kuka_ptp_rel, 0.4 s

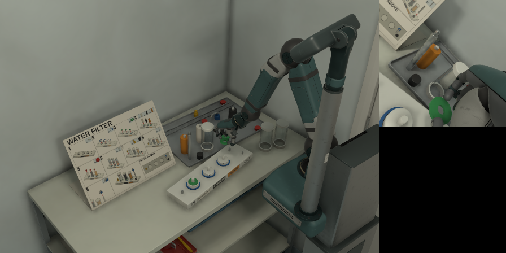R joints -8 21 138 -16 0, 483 77 113, 0 0 -100, 99 15 0, 20, tips 17 23 106, 17 70 107, 6 45 65. Torso joints 691. Base. Camera -696 1084 1378, 65 -46 -61, -58 -81 -1

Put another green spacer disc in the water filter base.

PTP_REL {A1 -11.07, A2 1.19, A3 0.87, A4 -1.90, A5 -0.47}
GRIP(4.9)
